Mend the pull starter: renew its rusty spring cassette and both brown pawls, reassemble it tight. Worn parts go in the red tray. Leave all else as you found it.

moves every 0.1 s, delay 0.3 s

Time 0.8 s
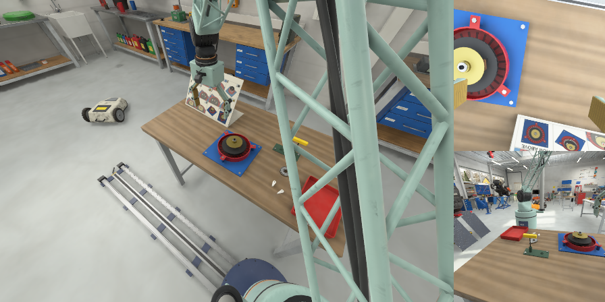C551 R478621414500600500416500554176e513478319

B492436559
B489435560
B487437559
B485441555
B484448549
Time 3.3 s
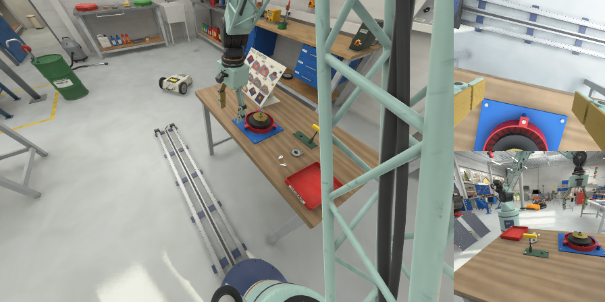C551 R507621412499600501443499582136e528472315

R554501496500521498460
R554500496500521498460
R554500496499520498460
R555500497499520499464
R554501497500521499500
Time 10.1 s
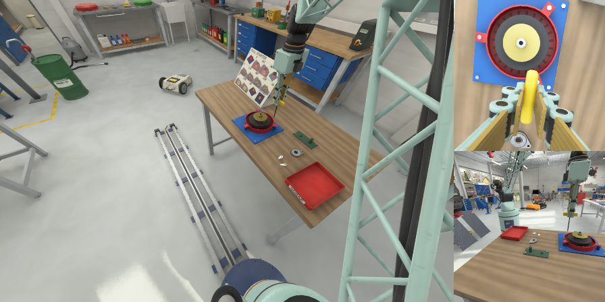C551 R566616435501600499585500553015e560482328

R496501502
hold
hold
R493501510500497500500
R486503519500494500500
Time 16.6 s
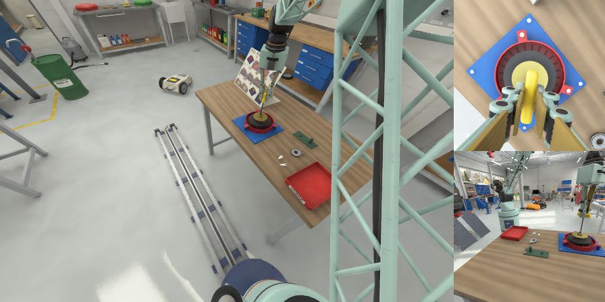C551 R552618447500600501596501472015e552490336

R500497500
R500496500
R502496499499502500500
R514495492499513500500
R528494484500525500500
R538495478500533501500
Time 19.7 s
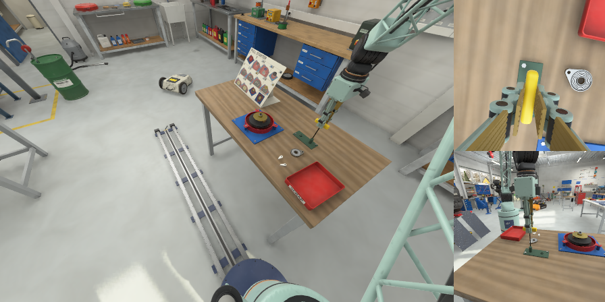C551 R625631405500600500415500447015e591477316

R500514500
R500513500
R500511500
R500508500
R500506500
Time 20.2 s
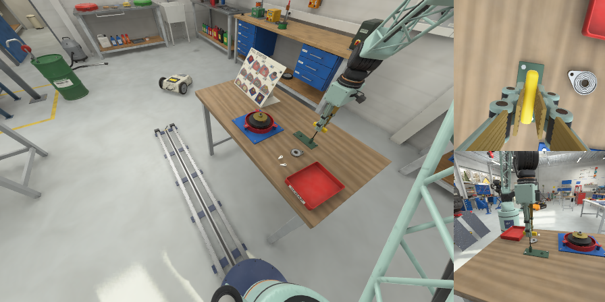C551 R625638405500600500415499447015e592480319

R500503500
hold
hold
hold
R500500500500500499525
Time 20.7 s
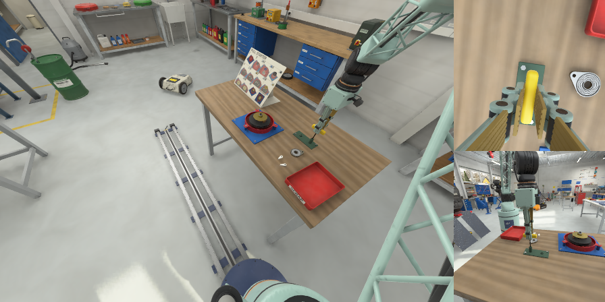C551 R625641405500600500415500447015e593481320

hold
hold
hold
hold
hold
hold
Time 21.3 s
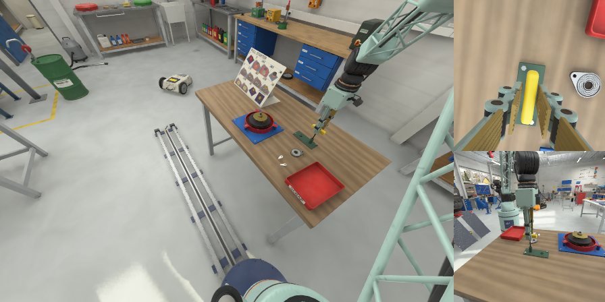C551 R625641405500600500415500447031e592481320

hold
R500495500
R500488500
R500480500
R499476501500502500478
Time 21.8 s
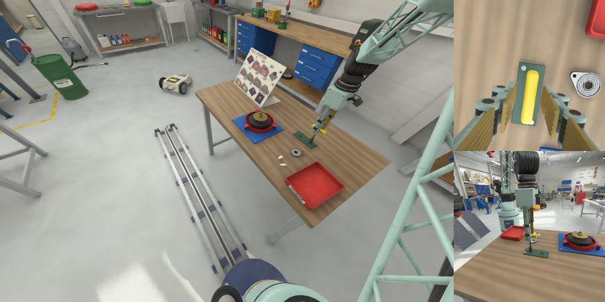C551 R625641405500600500415500447040e592481320

R492479504500514501500
R483485509500526501500
R477493514500534500500
R474496516499536500500
R473499516500537500500
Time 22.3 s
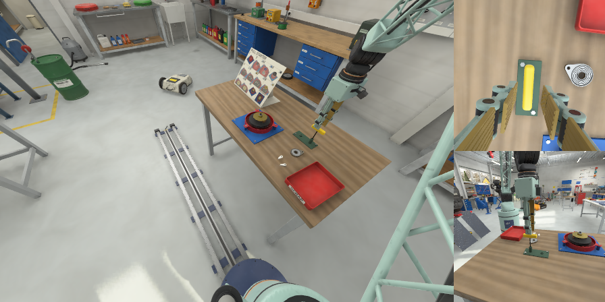C551 R623631406500600501409500458035e590477316

R472501517500536500500
R472502516500536501500
R472501516500537501500
R473503516501537501500
R472502516501537500500
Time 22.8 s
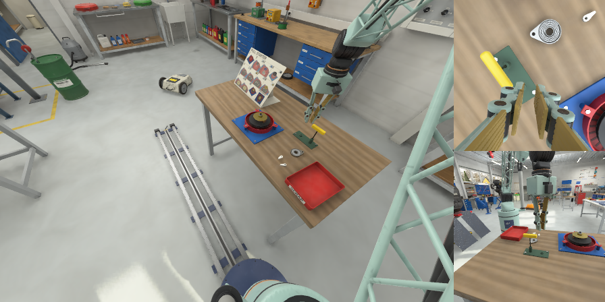C551 R609629414501600500403501523018e583478320

R473503516501537500500
R473504516501537501500
R473504516501537501500
R473504516500537501500
R472504516500537500500
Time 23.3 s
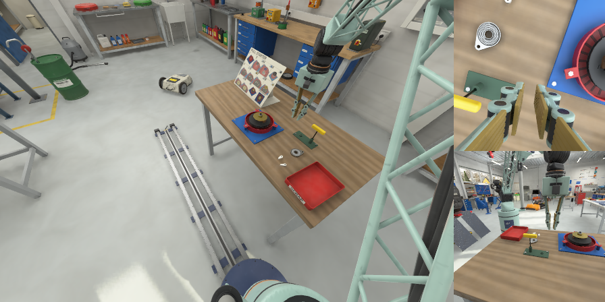C551 R595631422501600500439501579018e575481325

R472505517501538500500
R471505517501538500500
R471505516501538501500
R472505517501539501500
R472506516501539501500
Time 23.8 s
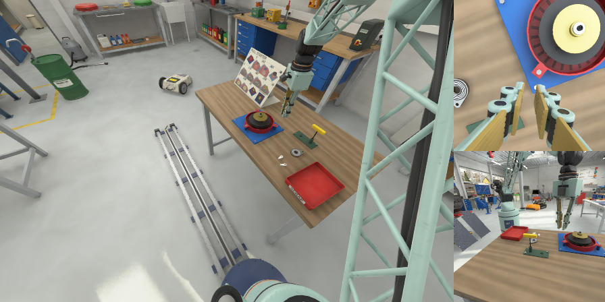C551 R580633430501600499503501600018e568486331

R471506517501539500500
R471506517501539500500
R472507517501538500500
R472509516501538501500
R474508515501535501500
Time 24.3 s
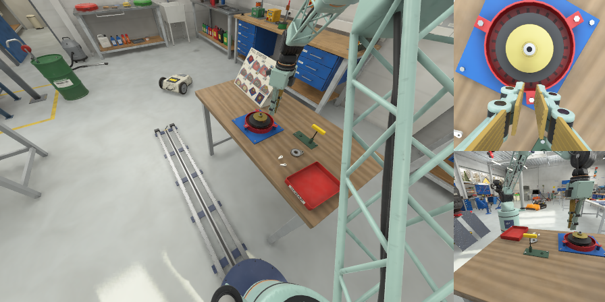C551 R563636440501600499573500569018e558493338

R480507512501528500500
R488506508501518500500
R494502503501508501500
R500500501501502501500
R501500500
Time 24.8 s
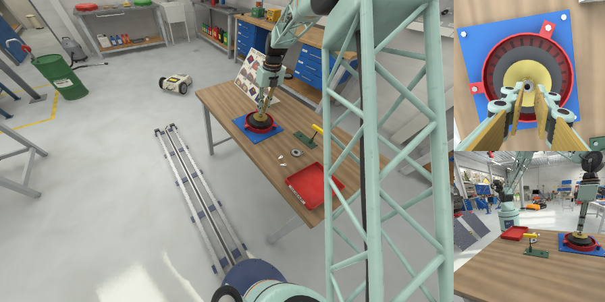C551 R552640446501600499597500522018e552498343

hold
R500502500
R500505500
R501508500
R501508500
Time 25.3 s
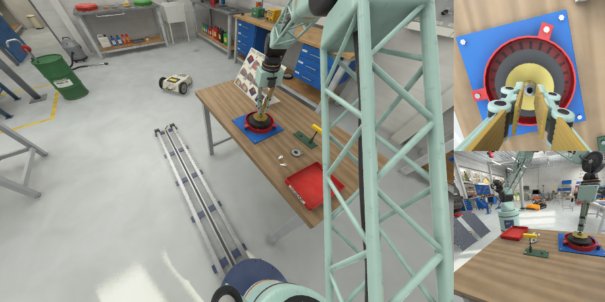C551 R552640447500600500598500518018e552499343

R500506500
R499505500
R500504500
hold
R500500500
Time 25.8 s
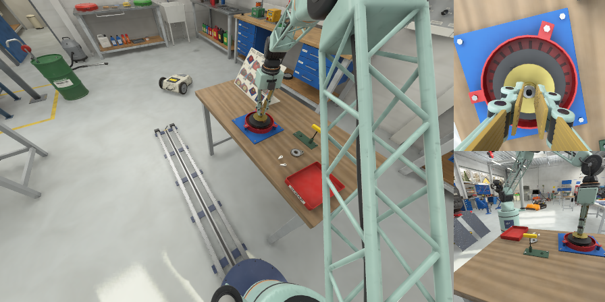C551 R552644447500600500598500519018e552500344

hold
hold
R500500500500483500482
R500499500500465500500
R500499500500457500500
R500500500500457500500
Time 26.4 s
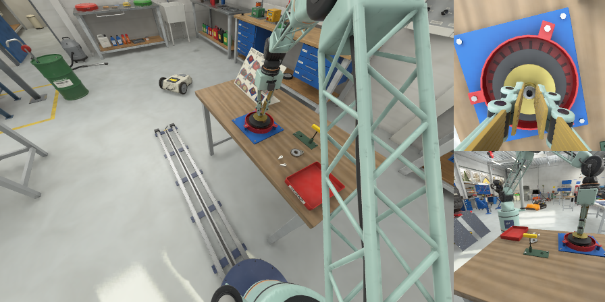C551 R552644447500600500598500521018e552500344

R500500500500458500500
R500500500500458500500
R500500500500457500500
R500500500500457500500
R500500500500458500500
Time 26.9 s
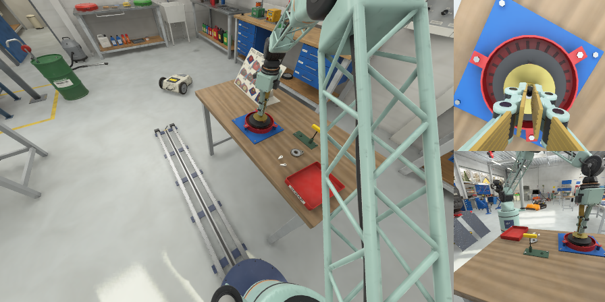C551 R552644447500600500549500587008e552500344

R500500500500458500500
R500500500500457500500
R500500500500457500500
R500500500500458500500
R500500500500458500500
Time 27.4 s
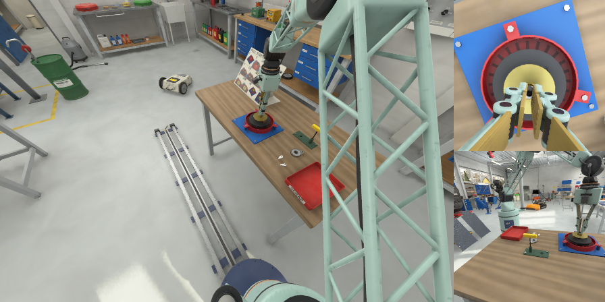C551 R552644447500600500481500598008e552500344

R500500500500457500500
R500500501500457500500
R500500501500457500500
R500500501500458500500
R500500501500458500500
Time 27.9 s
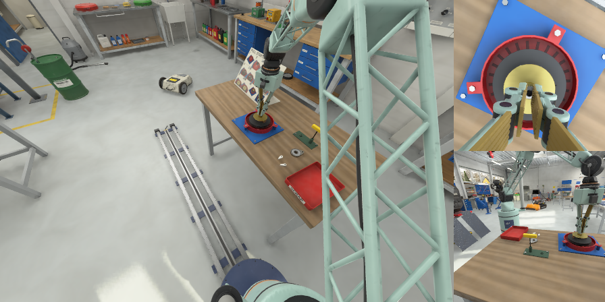C551 R552644446500600500417500556008e552500344

R500500501500457500500
R500500501500457500500
R500500500501458500500
R499500500501458500500
R499500501500457500500
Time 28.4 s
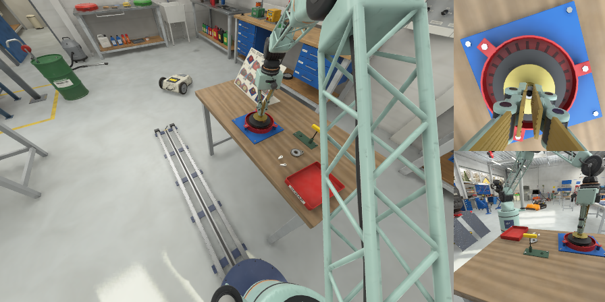C551 R552644447500600499402500481008e552500344

R500500501499457500500
R500500501500458500500
R500500500501458500500
R499500500501457500500
R499500500500457500500
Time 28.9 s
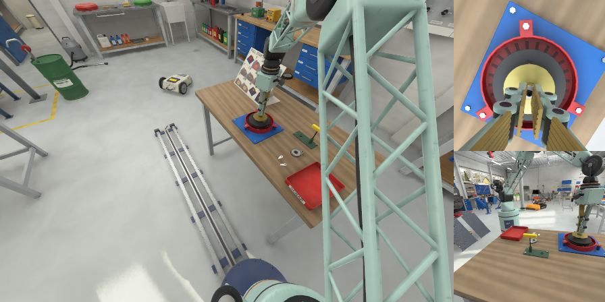C551 R552644446500600499443499418008e552501344

R499500500500457500500
R499500500500458500500
R499500500500458500500
R500500500500458500500
R499500500500457500500
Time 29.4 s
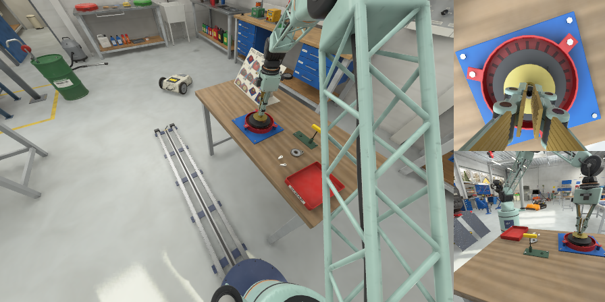C551 R552644447500600500518500402008e552500344

R499499500500457500500
R499499500500457500510
R499499500500457500508
R500499500500468500500
R500500500500499500500
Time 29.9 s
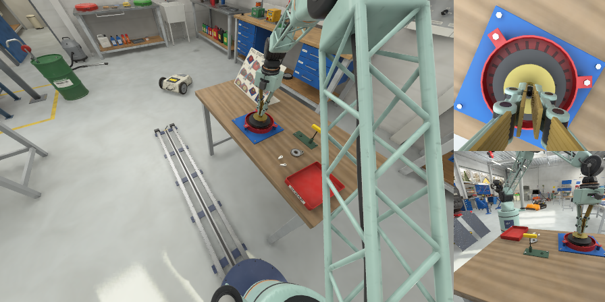C551 R552644447500600500582500443008e552500344

R501501500500528500500
R500501500500542500500
R500500500500544500500
R500500500500543500500
R500500500500543500500
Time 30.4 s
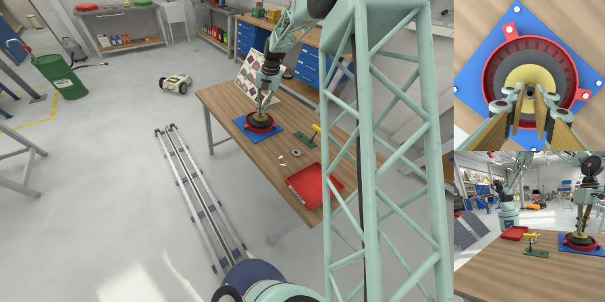C551 R552644447500600500587500450016e552500344

R500500500500543500500
R500500500500543500500
R500500500500542500500
R500500500500542500500
R500500500500542500500
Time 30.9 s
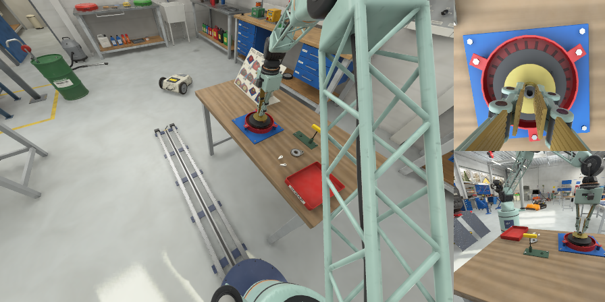C551 R552644447500600500525500403016e552500344

R500500500500543500500
R500500500500543500500
R500500500500543500500
R500500500500542500500
R500500500500542501500
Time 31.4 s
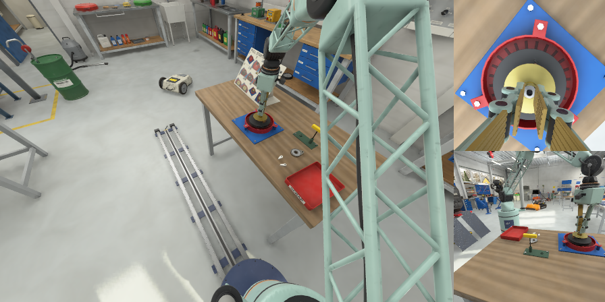C551 R552644447500600500449500414016e552500344

R500500500500542501500
R500500500500543500500
R500500500500543500500
R500500500500543500500
R500500500500542500500
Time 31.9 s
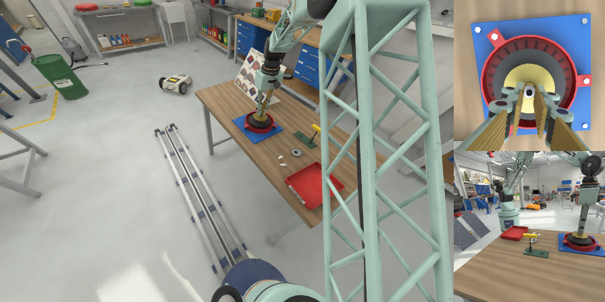C551 R552643447500600500403500474016e552500344

R500500500500542500500
R500500500500542500500
R500500500500543500500
R500501500500543500500
R500500500500542500500
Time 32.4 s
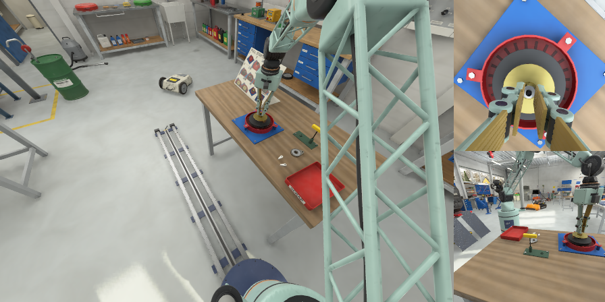C551 R552643447500600500413500550016e552500344

R500499500500542500500
R500500500500543500500
R500500500500543500500
R500500500500543500500
R500500500500542500500
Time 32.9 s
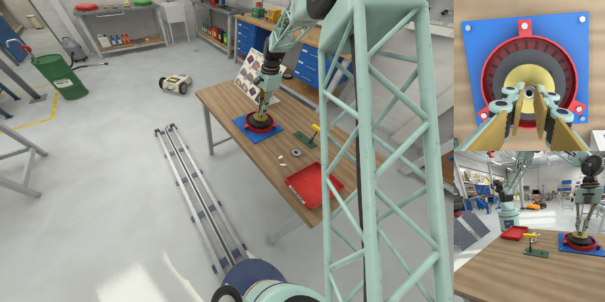C551 R552643447500600500474500596016e552500344

R500500500500542500500
R500500500500542500500
R500500500500543500500
R500500500500543500500
R500500500500542500500
